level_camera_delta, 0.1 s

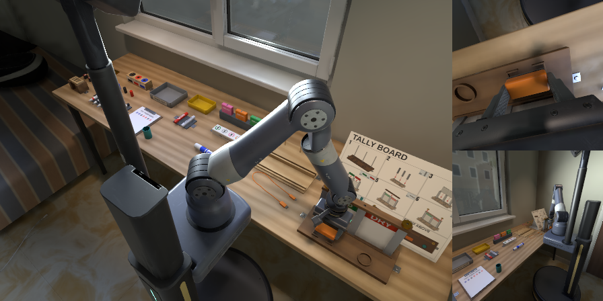R 316 954 552, 0 100 0, -79 0 62, 69. Base. Camera 1792, -3 71 71, 100 4 0

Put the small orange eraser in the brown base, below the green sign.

R500501499500500500490 B500500500
